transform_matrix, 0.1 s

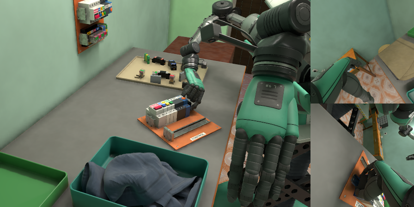R 406 -100 35, 43 26 -86, -52 86 0, 28, tips 14 17 124, 15 75 125, 6 45 64, -10 43 57, -22 42 52. L 471 577 326, -1 1 -100, -42 -91 -1, 96, tips 15 12 123, 21 -106 124, 4 -106 125, -13 -107 122, -28 -104 102. Base. Camera 641 903 628, -9 -86 -50, -100 8 4
right matrix: -0.742 -0.516 0.428 0.406 -0.445 0.856 0.263 -0.100 -0.502 0.005 -0.865 0.035; gripper: 0.028; thumb: 0.014 0.017 0.124; index: 0.015 0.075 0.125; middle: 0.006 0.045 0.064; ring: -0.010 0.043 0.057; little: -0.022 0.042 0.052
left matrix: 0.907 -0.420 -0.006 0.471 -0.420 -0.907 0.009 0.577 -0.009 -0.005 -1.000 0.326; gripper: 0.096; thumb: 0.015 0.012 0.123; index: 0.021 -0.106 0.124; middle: 0.004 -0.106 0.125; ring: -0.013 -0.107 0.122; little: -0.028 -0.104 0.102
base: 0.000 0.000 0.000

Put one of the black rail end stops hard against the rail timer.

right matrix: -0.745 -0.509 0.430 0.410 -0.434 0.860 0.267 -0.097 -0.506 0.012 -0.863 0.034; gripper: 0.013; thumb: 0.015 0.032 0.122; index: 0.016 0.062 0.123; middle: 0.006 0.045 0.063; ring: -0.011 0.043 0.057; little: -0.021 0.041 0.051
